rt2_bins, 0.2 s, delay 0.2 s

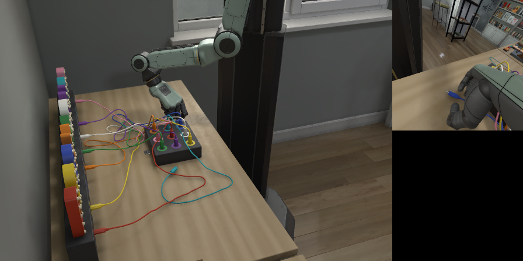R 111 -265 29, -22 0 -97, 45 89 -10, 22, tips 22 25 129, 23 80 131, 8 52 89, -14 48 80. Base. Camera 1432 187 840, -82 -22 -53, -26 97 -1

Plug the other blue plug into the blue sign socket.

0 130 127 127 128 134 127 227 128 128 128 128 128 128 128 128 128 128 128 128 128 128 128
